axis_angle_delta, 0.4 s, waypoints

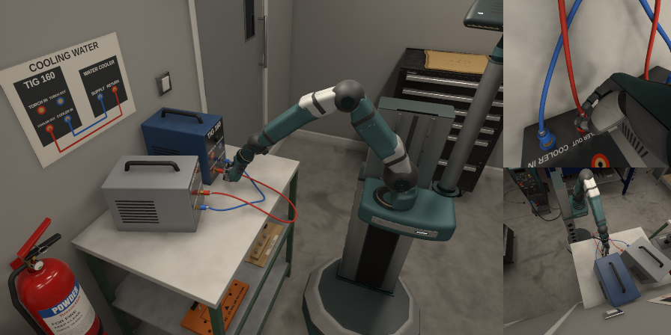R 109 -645 911, -43 -78 -45, 70 3 -71, 10, tips 15 29 124, 15 65 125, 7 43 74. Base. Camera 1060 -107 1725, -74 -33 -59, -39 92 -3

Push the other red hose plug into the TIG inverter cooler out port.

position: -0.1 0.0 -0.3; gripper: 0.9; thumb: 0.0 0.2 0.0; index: 0.0 -0.2 0.0; middle: 0.0 0.0 0.0
base: 0.0 0.0 0.0
